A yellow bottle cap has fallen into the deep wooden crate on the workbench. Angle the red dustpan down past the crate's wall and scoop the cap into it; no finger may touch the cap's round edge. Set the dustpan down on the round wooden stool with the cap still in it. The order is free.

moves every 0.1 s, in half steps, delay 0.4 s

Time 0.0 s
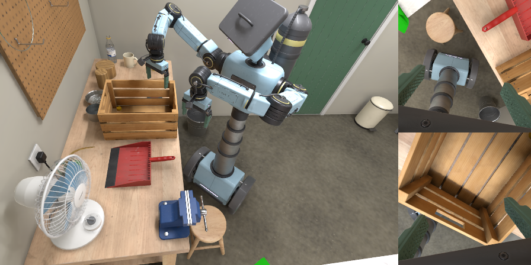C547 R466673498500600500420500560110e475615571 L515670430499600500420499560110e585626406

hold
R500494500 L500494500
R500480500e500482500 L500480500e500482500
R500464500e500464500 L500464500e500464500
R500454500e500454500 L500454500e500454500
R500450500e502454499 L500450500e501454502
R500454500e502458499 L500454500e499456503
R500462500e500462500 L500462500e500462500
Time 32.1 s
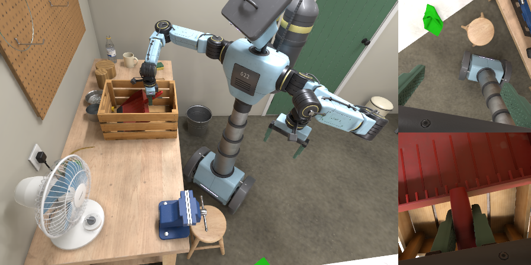C547 R454714502501600500473500596022e466639574 L595654384499600500420499560110e666623393

R530570508507500471500
R524562509505500476500
R515546505503500485500
R508526502
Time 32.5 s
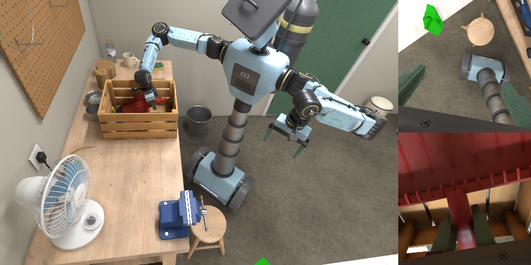C547 R460724504526596507473501596022e463640567 L595654384499600500420499560110e666623393

hold
hold
hold
R498498501
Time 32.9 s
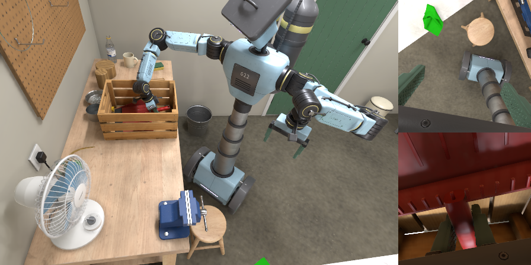C547 R464737505539591510473501596022e460644560 L595654384499600500420499560110e666623393

R496498500
R495500498
R494500497
R492500498
R493498499
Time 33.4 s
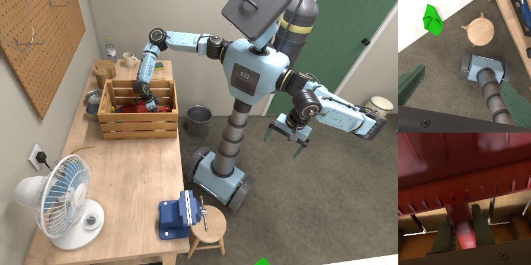C547 R464737505540591510473501596021e460645559 L595654384499600500420499560110e666623393

R493498499
R492500498
R494500497
R495500498
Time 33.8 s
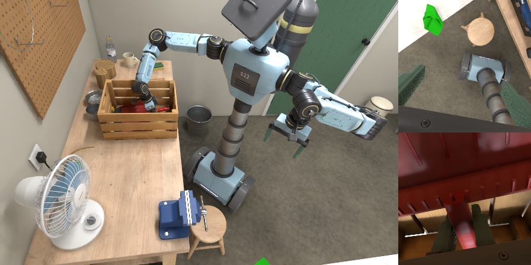C547 R463737505540591510473501596021e460645559 L595654384499600500420499560110e666623393

R493498499
R491498500
R500502500
hold
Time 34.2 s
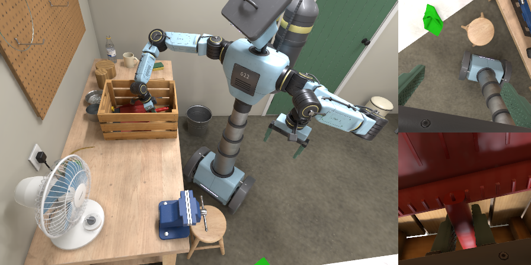C547 R461737505540591510473501596021e460645558 L595654384499600500420499560110e666623393

hold
hold
R500498500
hold
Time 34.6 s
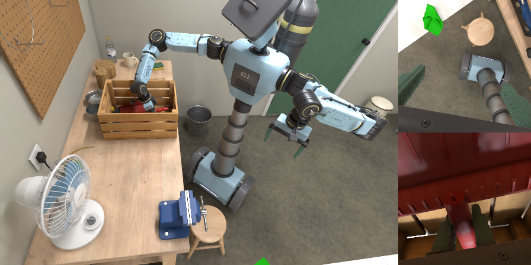C547 R461737505540591510473501596021e460645558 L595654384499600500420499560110e666623393

R498500501
R498504501498500504500
R498508501498500508500
R498514501497500511500
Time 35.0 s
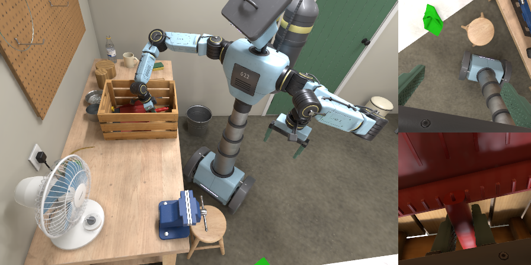C547 R461737505540591510473501596021e460645558 L595654384499600500420499560110e666623393

R498516501496500514500
R498512501495500516500
R497508499495500516500
R497506499495500516500
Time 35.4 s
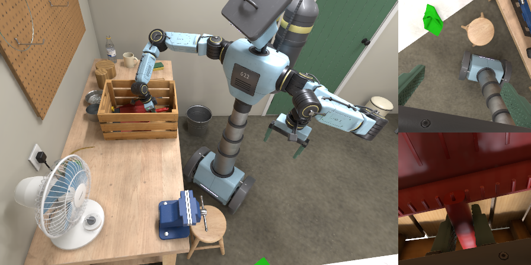C547 R461738505538592509473501596021e460645558 L595654384499600500420499560110e666623393

R497504499495500516500
R497502499495500516500
R497504499495500515500
R496504500495500515500
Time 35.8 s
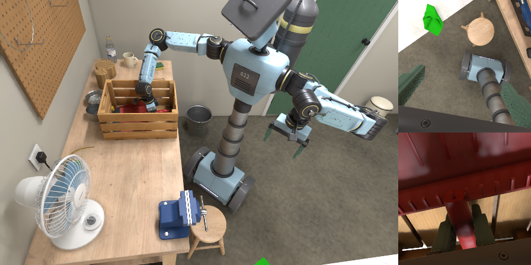C547 R461741505528596507473501596022e460645560 L595654384499600500420499560110e666623393

R495504498496500514500
R495504498497498511500
R496504498496498509500
hold
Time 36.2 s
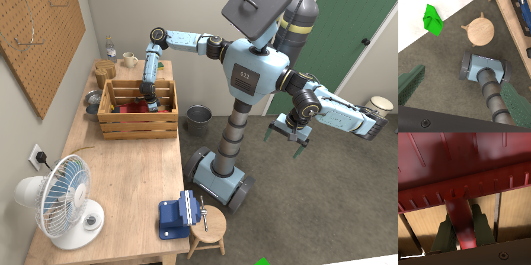C547 R461742505518598504473501596022e461645563 L595654384499600500420499560110e666623393

R497502499
hold
hold
R500502500
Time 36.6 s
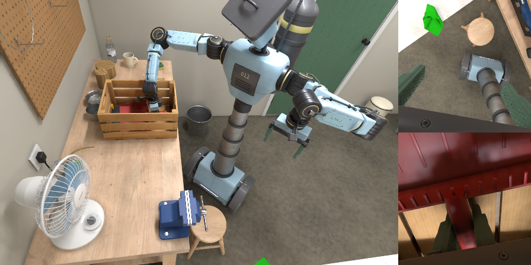C547 R460743505511599502474501596022e462645564 L595654384499600500420499560110e666623393

R502500499499500503500
R505496497
R507490496499500503500
R506480494498502504500
R504472495498502505500
R502462496498502505500
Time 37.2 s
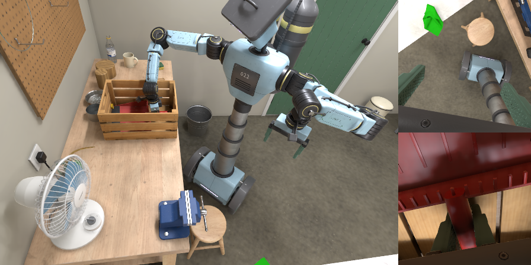C547 R461743504510599502474501596021e462645564 L595654384499600500420499560110e666623393

R500450496499500507500
R501436497499500507500
R501428497497500506500
R499420498497500506500
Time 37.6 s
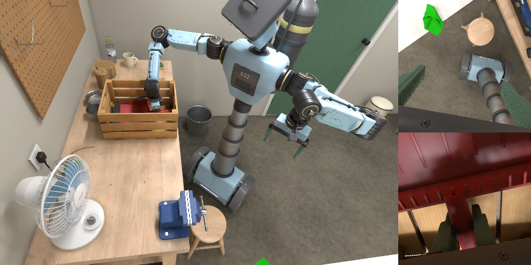C547 R462738504508600501475501597021e462644566 L595654384499600500420499560110e666623393

R497416499499500507500
R496420498498500513500
R493430495496502518500
R488446495496502525500
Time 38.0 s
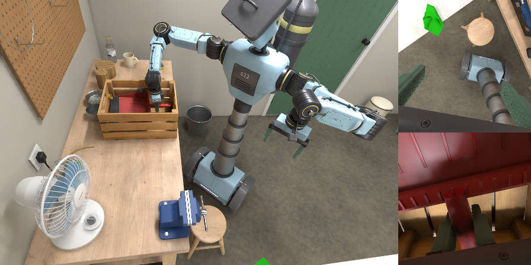C547 R462724503504600500475501597021e464641572 L595654384499600500420499560110e666623393

R484464493496502530500
R482480492496502530500
R482492492498502529500
R480500493497502527500
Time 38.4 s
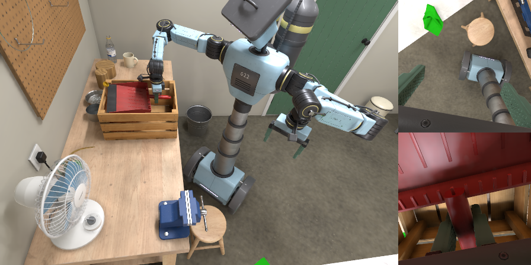C547 R461707503494600498476500597021e467639577 L595654384499600500420499560110e666623393

R477504492497502527500
R478504494496502525500
R479502496498502522500
R485500497499502514500
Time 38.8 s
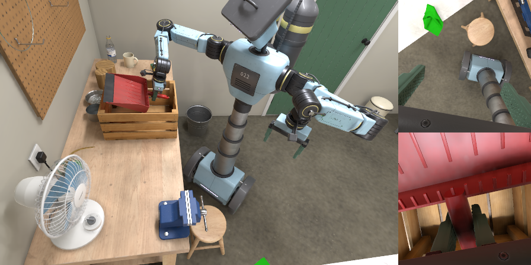C547 R457704501472596496478497598021e467638578 L595654384499600500420499560110e666623393

R490500499499500510500
R495500498499500507500
hold
hold
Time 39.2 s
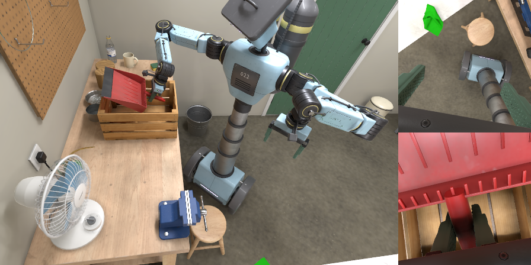C547 R452705500457590495481496598021e466639576 L595654384499600500420499560110e666623393

hold
R501486497499500498500
R502472495499500494500
R501452490499500489500
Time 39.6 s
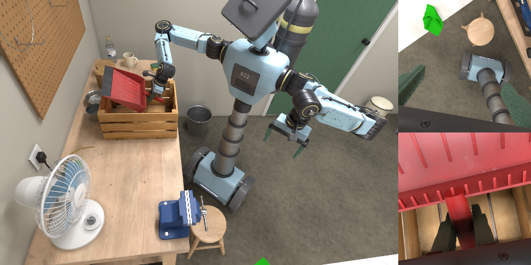C547 R451705500454589495481495598021e466639575 L595654384499600500420499560110e666623393

R502436483500502484500
R509430472500502479500
R519434457499502478500e482474460 Le500502500
R531446441501502481500
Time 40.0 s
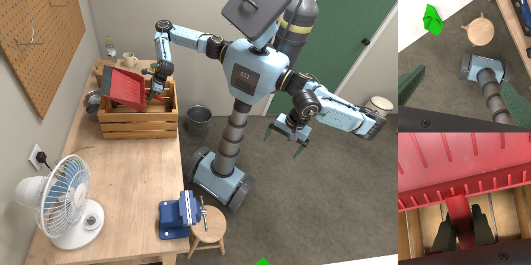C547 R452701499458591495481497598021e466639575 L595654384499600500420499560110e666623393

R537462428503502485500
R546478419501502486500
R550488414502502487500
R554492412500502488500e487478399
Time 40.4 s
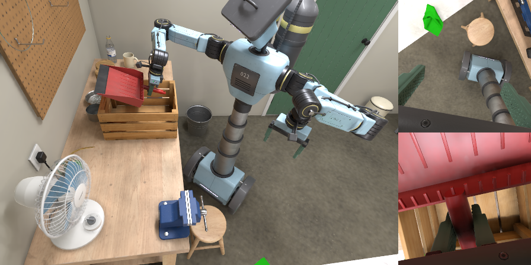C547 R455686492474596495482500598021e464635571 L595654384499600500420499560110e666623393

R555494411501502490500e493478403
R554496412501502493500
R555502414499500494500
R556506416499500494500
